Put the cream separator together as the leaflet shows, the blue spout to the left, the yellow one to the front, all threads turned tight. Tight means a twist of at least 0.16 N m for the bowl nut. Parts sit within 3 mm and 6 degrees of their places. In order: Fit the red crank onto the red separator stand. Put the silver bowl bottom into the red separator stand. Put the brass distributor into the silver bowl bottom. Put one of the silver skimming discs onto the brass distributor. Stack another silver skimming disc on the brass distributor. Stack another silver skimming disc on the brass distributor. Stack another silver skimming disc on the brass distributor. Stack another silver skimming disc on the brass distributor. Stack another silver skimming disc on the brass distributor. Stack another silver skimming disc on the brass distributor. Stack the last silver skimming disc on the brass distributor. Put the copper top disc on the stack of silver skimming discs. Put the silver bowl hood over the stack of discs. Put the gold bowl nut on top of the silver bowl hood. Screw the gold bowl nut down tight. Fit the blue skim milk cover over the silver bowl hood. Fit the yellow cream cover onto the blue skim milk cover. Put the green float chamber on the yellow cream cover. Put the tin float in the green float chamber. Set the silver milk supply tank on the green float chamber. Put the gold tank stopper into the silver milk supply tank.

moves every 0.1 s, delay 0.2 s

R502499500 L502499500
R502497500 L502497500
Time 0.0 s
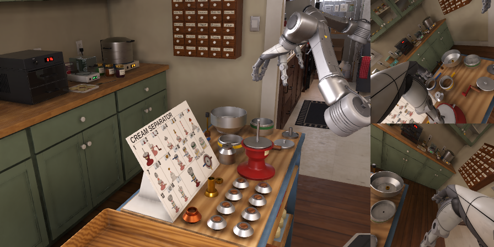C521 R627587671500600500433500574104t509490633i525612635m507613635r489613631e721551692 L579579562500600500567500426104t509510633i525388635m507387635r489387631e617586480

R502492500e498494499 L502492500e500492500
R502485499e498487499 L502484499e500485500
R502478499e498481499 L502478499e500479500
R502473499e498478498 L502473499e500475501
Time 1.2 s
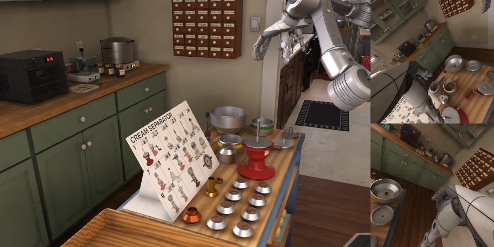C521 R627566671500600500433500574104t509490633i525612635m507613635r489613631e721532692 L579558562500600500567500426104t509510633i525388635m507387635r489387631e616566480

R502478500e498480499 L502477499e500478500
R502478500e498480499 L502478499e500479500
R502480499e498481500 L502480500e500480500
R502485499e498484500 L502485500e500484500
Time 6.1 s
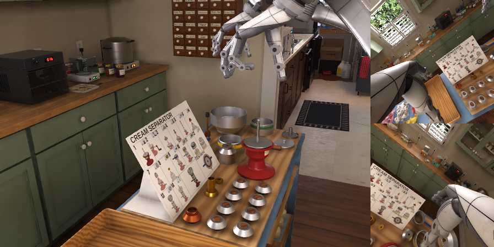C521 R539552555500600500409500542104t509490633i525612635m507613635r489613631e615516608 L537544435500600500591500458104t509510633i526388635m507387635r488454595e604554374

hold
Lr500500499
Rr499483501
Rr499454491
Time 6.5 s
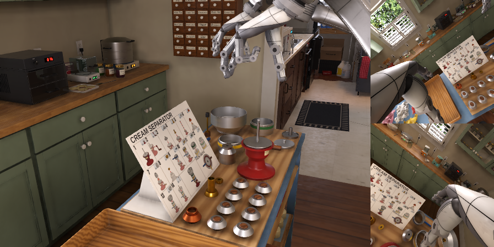C521 R539552555500600500409500542104t509490633i525612635m507613635r489613631e615516608 L537544435500600500591500458104t509510633i526388635m507387635r489457572e604554374

Ri501500500r500434460
Rr501449443
Rr502478451
hold
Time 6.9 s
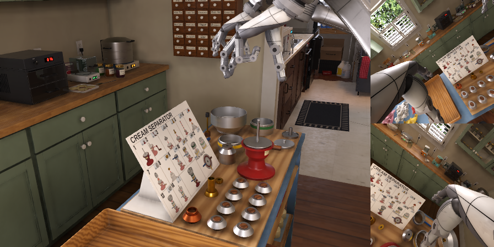C521 R539552555500600500409500542104t509490633i525612635m507613635r488553608e615516608 L537544435500600500591500458104t509510633i526388635m507387635r489457572e604554374

hold
hold
R501501497499500500500
R502503495497499500500
R504506492493498499500
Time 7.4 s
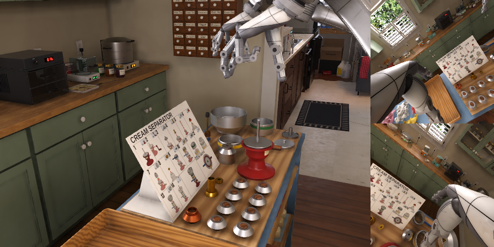C521 R539552555500600500409500542104t509490633i526612635m507613635r490543572e615516608 L537544435500600500591500458104t509510633i526388635m507387635r489457572e604554374

R506508488488497499500e507511519
R509509483484497498500e510512523
R513510479479497498500e511517526
R517508475473496497500e514522531
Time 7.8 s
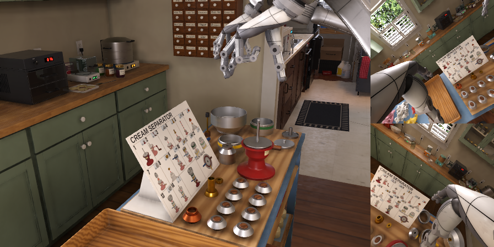C521 R540554552501600490408505539104t509490633i526612635m507613635r490543572e616519611 L537544435500600500591500458104t509510633i526388635m507387635r489457572e604554374

R521504473468497496500e516528534
R525496473464498495500e519531536
R528488474459500493500e523534538
R530478478454502491500e527538539
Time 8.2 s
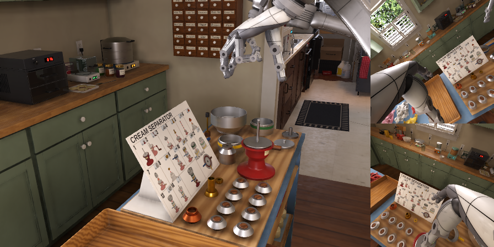C521 R547557541507590456407522530104t509490633i526612635m506613635r490543572e619526620 L537544435500600500591500458104t509510633i526388635m507387635r489457572e604554374

R530467485451505489500e532540540
R529457497448507486500e537543540
R525450511445510482500e541543539
R519447527443512479500e546545536
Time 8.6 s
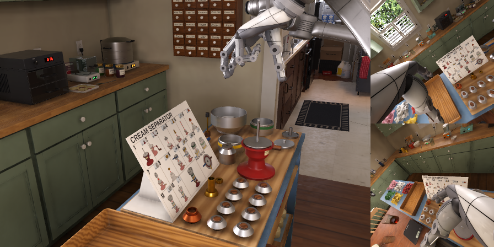C521 R559546531514547413412547511104t509490633i526612635m506613635r490543572e627539633 L537544435500600500591500458104t509510633i526388635m507387635r489457572e604554374

R512448545442515476500e553545535
R505456563441517472500e556543531
R498469579440520468500e560545527
R493487593439523464500e564541523
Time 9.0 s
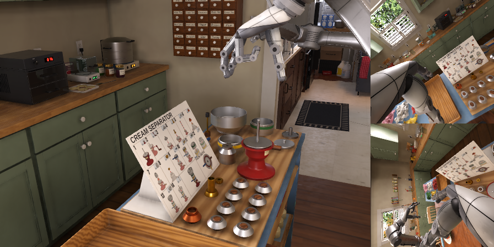C521 R567519545494460409433569474104t509490633i526612635m506613635r490543572e649555650 L537544435500600500591500458104t509510633i526388635m507387635r489457572e604554374

R494508603439524461500
R498530606440525458500
R506548602442526457500e570518511
R516564590445526458500e568512507
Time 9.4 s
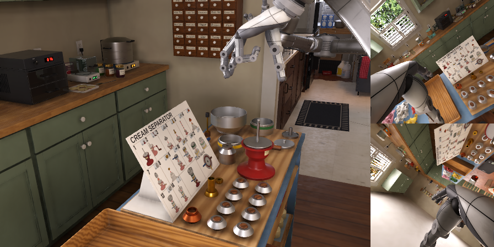C521 R561513582444425463454565439104t509490633i526612635m506613635r490543572e667564658 L537544435500600500591500458104t509510633i526388635m507387635r489457572e604554374

R525576575449526458500e563504504
R532575561453525461500e557494502
R536568548457522465500e550486500
R536556536461519470500e543480499
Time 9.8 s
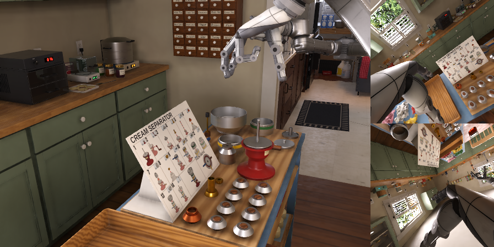C521 R565539624410474534459534415104t509490633i526612635m506613635r490543572e692567662 L538544435500600500591500458104t509510633i526388635m507387635r489457572e604554374

R535544527464517473500e536479498
R535537520466516476500e532478497
R536533512468515477500e530474497
R537531506470515478500e528476496
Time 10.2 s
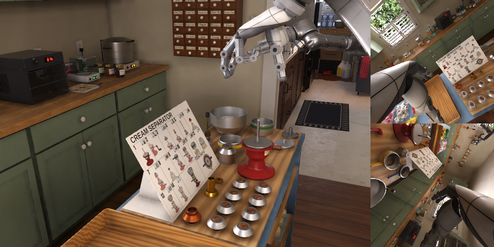C521 R579566643425540553445508417104t509490633i526612635m506613635r490543572e708562662 L537544435500600500591500458104t509510633i526388635m507387635r489457572e604554374

R537527500473514478500e525477496
R537523496475512479500e522478495 Le500489501
R535521491477511481500e520480494
R532515489480510483500e517482495
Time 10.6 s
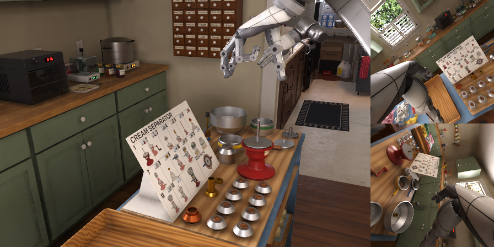C521 R596580647455580540429495430104t509490633i526612635m506613635r490543572e718553661 L537544435500600500591500458104t509510633i526388635m507387635r489457572e604554374

R528511487482508484500e515484495
R525507487484507486500e510487496
R521506487487506488500e509490496
R517502488490504490500e508488496
